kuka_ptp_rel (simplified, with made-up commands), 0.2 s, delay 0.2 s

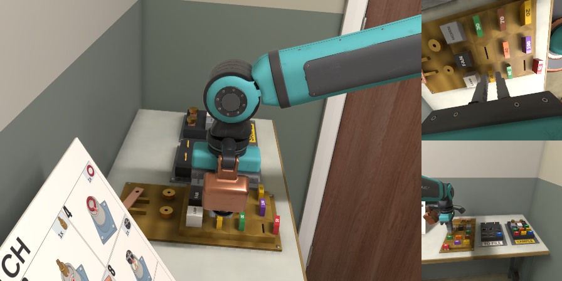R joints 22 -11 122 0 69 -94, 486 -173 54, 0 0 -100, -95 31 0, 18. Camera 710 424 521, -27 -84 -46, -96 27 7

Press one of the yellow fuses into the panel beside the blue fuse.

PTP_REL {A1 0.00, A2 0.09, A3 0.06, A4 0.00, A5 -0.15, A6 0.00}
